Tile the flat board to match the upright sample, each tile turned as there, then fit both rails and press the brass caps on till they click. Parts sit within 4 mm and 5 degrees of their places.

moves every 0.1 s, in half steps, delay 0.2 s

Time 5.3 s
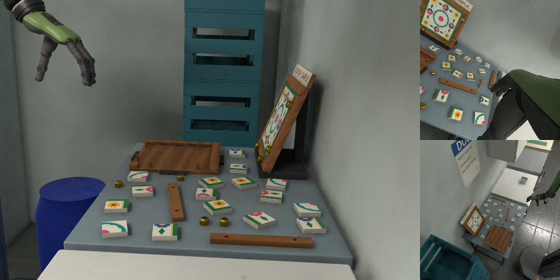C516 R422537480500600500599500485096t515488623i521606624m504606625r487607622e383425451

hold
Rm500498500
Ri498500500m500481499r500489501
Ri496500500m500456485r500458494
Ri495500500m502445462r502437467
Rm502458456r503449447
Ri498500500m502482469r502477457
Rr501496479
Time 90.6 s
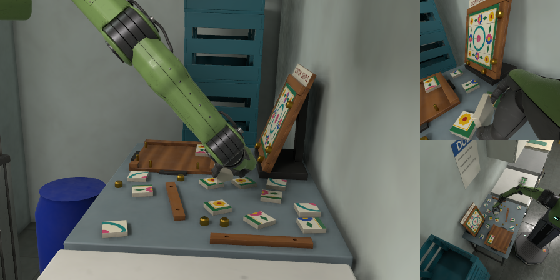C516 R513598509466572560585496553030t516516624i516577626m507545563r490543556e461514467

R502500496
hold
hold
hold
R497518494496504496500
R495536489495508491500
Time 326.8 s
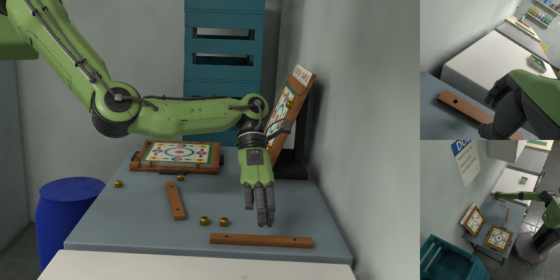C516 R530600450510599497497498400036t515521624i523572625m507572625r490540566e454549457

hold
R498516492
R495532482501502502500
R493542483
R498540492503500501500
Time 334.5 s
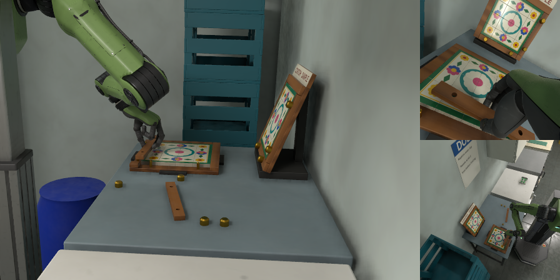C516 R454599571503599510599498488019t515529624i524563625m506563625r490542556e462544505

Rt504526490m499487494r500501499 B500500510
R499500497500502500500
hold
hold
hold
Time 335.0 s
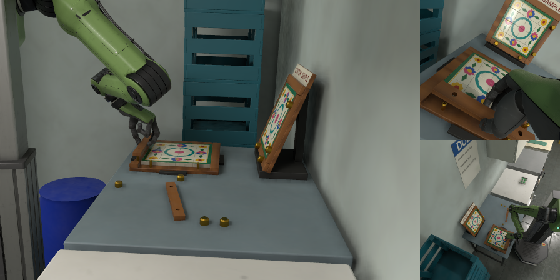C516 R450600576503599510600498494019t516529624i524563625m506563625r490543556e463544511

R493504510499494502500
R486508517498488506500
R488510514
R494510505
R499508502
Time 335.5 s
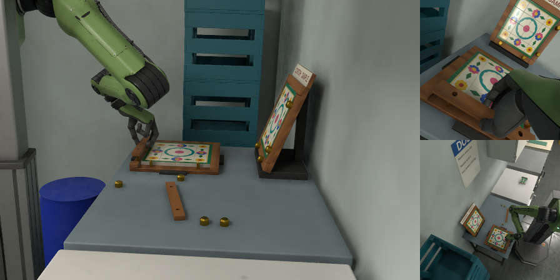C516 R448601578500600510600500499019t516529624i524563625m506563625r490543555e462545511

R500506500502500501500
R500506500
R500510500499500502500
R499510502
R499510502t502526490
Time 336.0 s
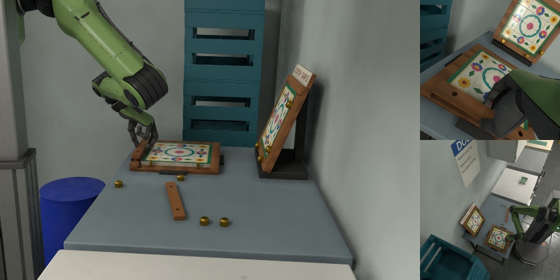C516 R448603579499599510600502499019t516529624i524563625m506563625r490543555e461546511

hold
R498504499
hold
R498500499500500500500
hold
hold
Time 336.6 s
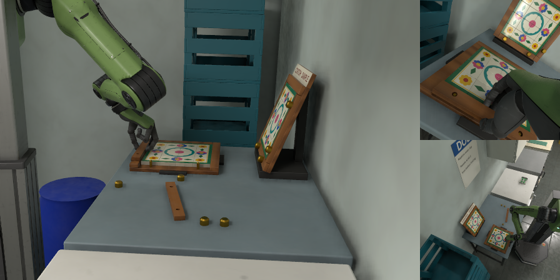C516 R448605579498600509600503499019t516529624i524563625m506563625r490543555e460547511

Rt501514496i499492498m500493497
Rt500501500i500499500m500499500
Rt500499500i500502500m500502500
Rt500498500i500503500m500503500
Rt500497500i500504500m500504500
Rt500495500i500506500m500507501r500499503
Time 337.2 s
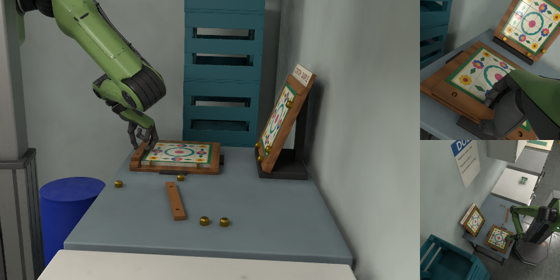C516 R448605579498600509600503499023t516527624i524565625m506564625r490543555e460547511

Rt499495500m500508501r500499505
Rt499497500m500507501r500499505
Rm500506501r500499505
Rm500505501r500499505
R500500500r500499504
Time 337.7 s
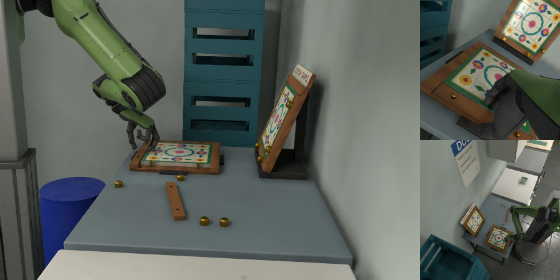C516 R448604579498600509600503499035t515522624i524571625m506571625r490542560e460547511

R500494500r500499503
R500488500501498498500
R500482500502498497500m500499500
R500480500m500497500
R498480499502500497500
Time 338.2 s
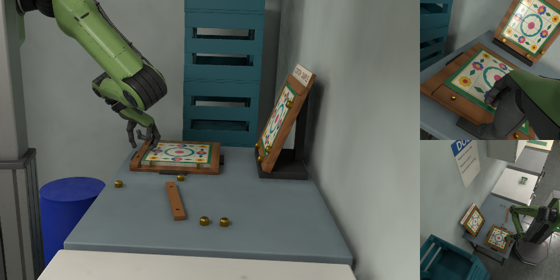C516 R448603579498600510600502499037t515521624i524571625m506576626r490540566e460546511

R498484499
hold
hold
hold
R500496500
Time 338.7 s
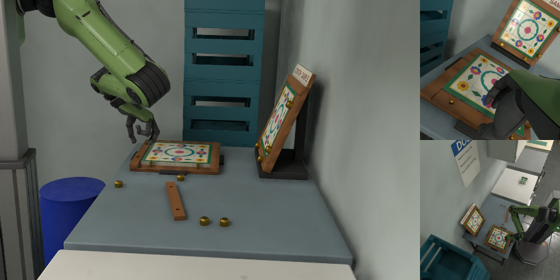C516 R448599579500599511600500499036t515521624i524571625m506573626r490540566e462544511

R500486500e500486500
R500470500e500470500
R500456500e500456500
R500444500e502452504
R500442500e502450504
R502446501e503452502
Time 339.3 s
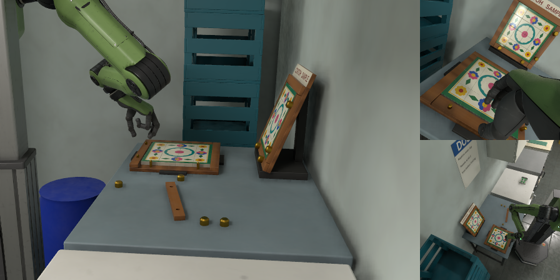C516 R448592578500599511600500499036t515521624i524571625m506573626r490540566e462539512

R502450501e502452501
R502448501e502452501
R500452500e500452500
R500452500e500452500
R501456498e500454500
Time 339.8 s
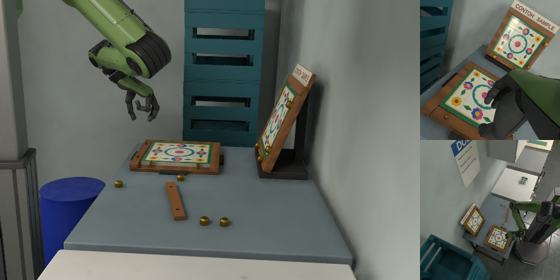C516 R448579579501599511600499499036t515521624i524571625m506573626r490540566e462526512

R503462500e497454498
R502478501e497470498
R500492500
hold
hold
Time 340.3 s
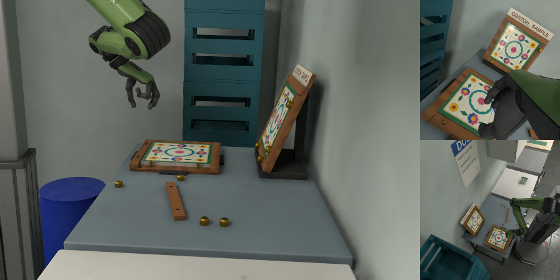C516 R448570579500599511600500499036t515521624i524571625m506573626r490540566e462515512

hold
hold
B500500496
B500500487
B500500476
R501498498 B500500464
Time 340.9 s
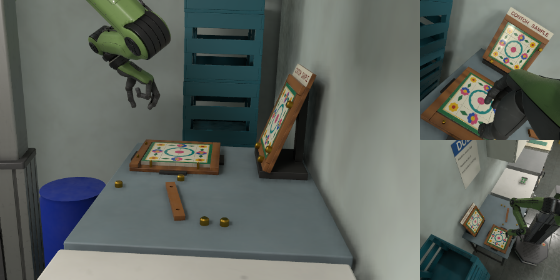C516 R448570578500599511600500499036t515521624i524571625m506573626r490540566e462515511

B500500454
R500500496 B500500445
B500500438
B500500431
B500500425
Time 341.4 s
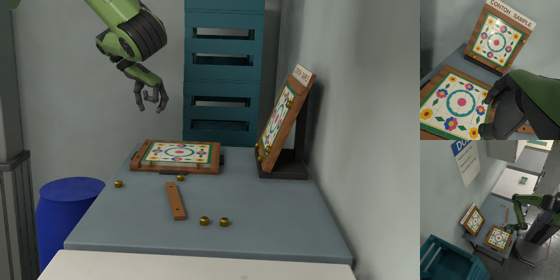C516 R458570564502599511599500484036t515521624i524571625m506573626r490540566e461515498

B500500420
B500500416
B500500414
B500500414
B500500416
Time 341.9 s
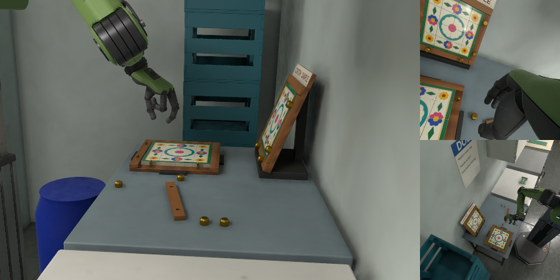C516 R469570535505599510590500457036t515521624i524571625m506573626r490540566e455515471

B500500418
B500500422
B500500427
B500500435
B500500442
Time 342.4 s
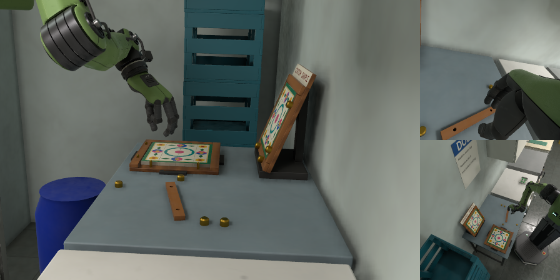C516 R471570503507599508575500433036t515521624i524571625m506573626r490540566e439515445

B500500451
B500500460
B500500471
R501498502 B500500481
hold
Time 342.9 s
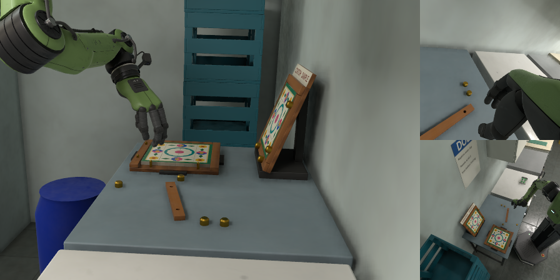C516 R468570483509599507561500421036t515521624i524571625m506573626r490540566e425515431

R501500504
hold
hold
hold
hold
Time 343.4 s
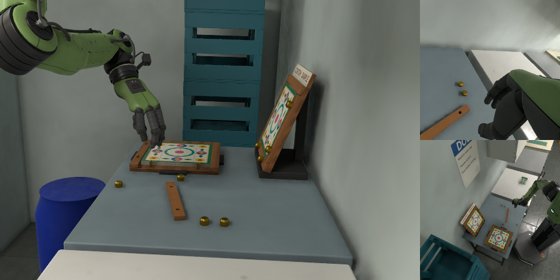C516 R468570481509599506559500420036t515521624i524571625m506573626r490540566e422515429

R506508504501490502500i500501500
R514518510501480504500
R520526515501470504500
R522530516502466506500
R522534516502462506500
R522534516501462504500
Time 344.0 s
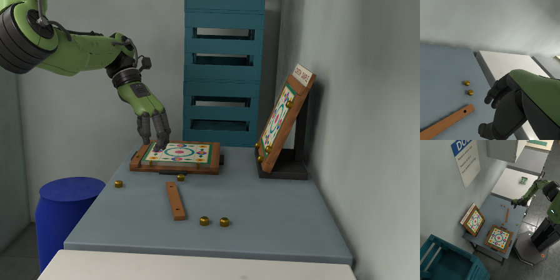C516 R470573483506600508569502427036t515521624i524572625m506573626r490540566e423514429

R521534514501462504500
R520534517503462503500
R518534515503462501500
R518534515503462501500
R515534514502462499500
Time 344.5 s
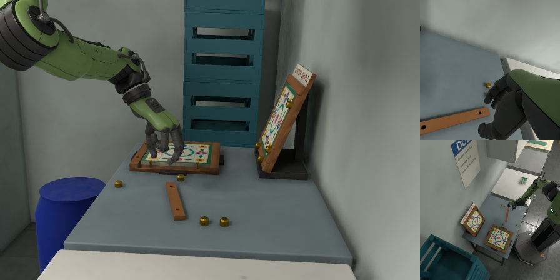C516 R475582487499600510589506454036t515521624i524572625m506573626r490540566e424513428

R513534515502462499500
R513534513501462497500
R512534511503462497500
R510532511503464495500
R506532511503464495500
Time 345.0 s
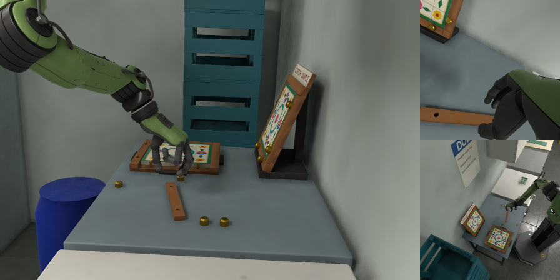C516 R479591490495599510599506486036t515521624i524572625m506573626r490540566e422514428

R505528509502468493500
R502524506502474493500
R501514504501484496500
hold
hold
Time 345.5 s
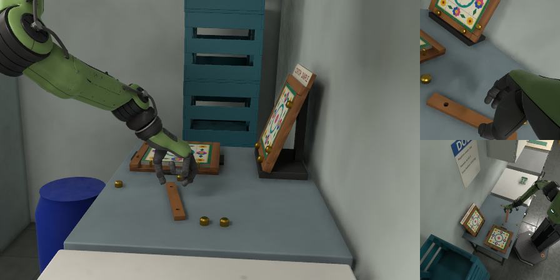C516 R480599493497599510599501516036t515521624i524572625m506573626r490540566e420516429

hold
hold
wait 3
R502518506502498499500
R502534512
R502544512502498499500
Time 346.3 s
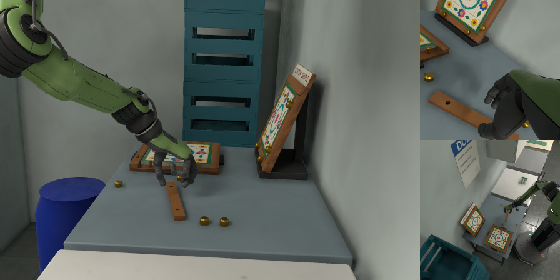C516 R480600493497599510598501519036t515521624i524572625m506573626r490540566e420516430

R501540508
R501532502
R500522500
hold
R500504500
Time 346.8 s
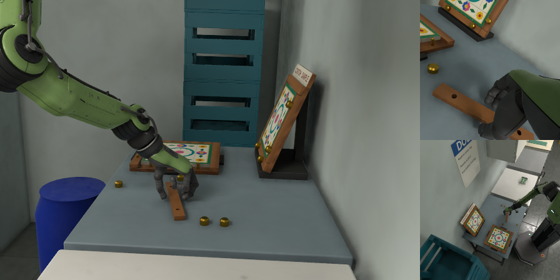C516 R481609495497599511598500520036t515521624i524572625m506573626r490540566e415524436

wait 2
Rt500504500i500496500m500495500
Rt500505500i500495500m500494500
Ri500495500m500494500
Rt500504500i500495500m500494500
Rt500504500i500495500m500494500
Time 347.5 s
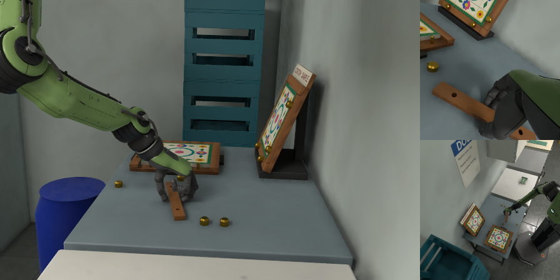C516 R481610495498599511598500520030t515524624i524569625m506569626r490540566e415525437

Rt500504500i500495500m500494500
Rt500499500i500494500m500500499
Rt500507498i499497499m500496498
Rt501518494i498493497m499492496r500500498
Rt503529490i498490496m499487495r500500497
